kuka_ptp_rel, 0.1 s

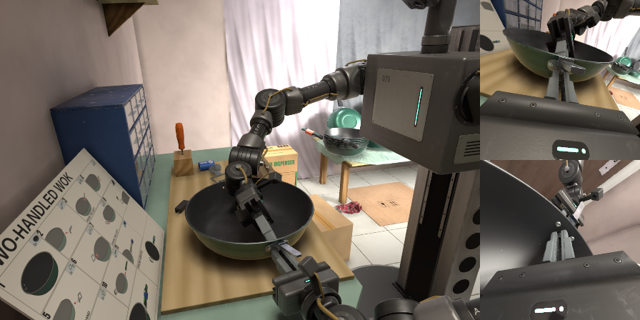R joints 82 -3 -119 59 11 35 -157, 555 217 75, -19 93 -32, 41 37 83, 7. L joints 60 57 -97 84 15 53 -112, 549 248 61, 19 -98 -2, -98 -19 0, 7. Torso joints 597. Base. Camera 700 729 475, -15 -92 -36, -98 18 -5

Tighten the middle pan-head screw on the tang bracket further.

R: PTP_REL {A1 -1.15, A2 0.46, A3 3.15, A4 -0.05, A5 -3.68, A6 0.20, A7 8.48}
R: GRIP(0.0)
L: GRIP(0.0)
